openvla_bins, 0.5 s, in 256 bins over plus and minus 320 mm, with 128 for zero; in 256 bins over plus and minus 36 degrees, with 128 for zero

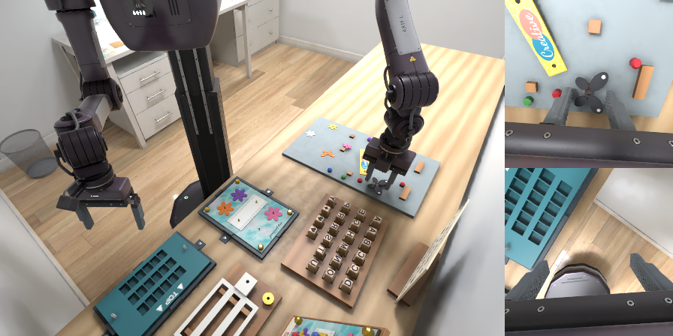R -319 128 645, 0 81 59, -100 -1 0, 110. L 355 36 784, 5 69 72, 78 42 -47, 45. Base. Camera 646, -5 -69 -72

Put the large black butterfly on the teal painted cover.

128 128 128 128 128 128 255 128 130 130 128 128 128 104 128 128 128
